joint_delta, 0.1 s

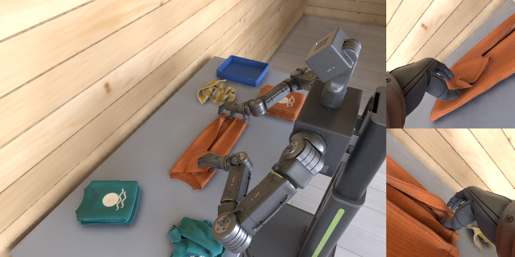R joints 45 56 -77 124 -11 -68 87, 516 -179 24, 48 0 -88, 88 -1 48, 30, tips 12 18 104, 18 61 105, 4 61 105, -10 60 102, -23 62 91. L joints 38 60 -76 141 -11 -79 84, 428 169 35, 41 0 -91, -91 1 -41, 30, tips 13 -18 105, 18 -61 105, 3 -60 105, -10 -61 102, -23 -63 91. Torso joints 657. Base. Camera 53 843 981, 40 -61 -68, -86 -50 -5

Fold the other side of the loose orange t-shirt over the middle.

R527502508507602488457503t500497501i500499500m500500500r500500500l499500500 L510501507507542492489499t500500500i500501500m500500500r500500500l500500500
